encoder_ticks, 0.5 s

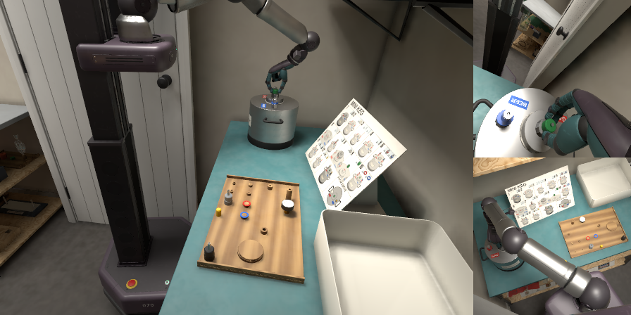R joints -27 81 -30 46 -129 -94 24, 567 202 1024, 0 -1 -100, -90 43 0, 18, tips 15 29 124, 24 62 125, 7 63 125, -9 40 59, -21 40 53. Torso joints 935. Base. Camera 285 -992 1394, 9 85 -51, 100 -8 4
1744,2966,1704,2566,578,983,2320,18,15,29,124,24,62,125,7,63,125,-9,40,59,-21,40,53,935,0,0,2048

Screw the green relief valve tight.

1732,2810,1729,2952,918,1353,2613,3,16,43,120,23,56,123,6,57,122,-10,42,56,-21,41,52,935,0,0,2048
